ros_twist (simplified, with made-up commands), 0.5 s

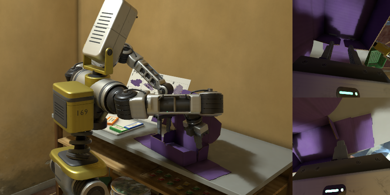R 444 -195 98, 32 1 -95, 4 -100 0, 0. L 440 61 82, 2 0 -100, -100 -4 -2, 44. Base. Camera -667 -1367 768, 55 79 -28, 83 -56 5

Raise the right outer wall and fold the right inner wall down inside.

right_twist: {linear: {x: 0.017, y: -0.210, z: -0.077}, angular: {x: 0.04, y: 0.45, z: -0.33}}
right_gripper: {position: 0.000}
left_twist: {linear: {x: 0.000, y: 0.000, z: 0.000}, angular: {x: 0.00, y: 0.00, z: 0.00}}
left_gripper: {position: 0.045}
cmd_vel: {linear: {x: 0.000, y: 0.000}, angular: {z: 0.000}}
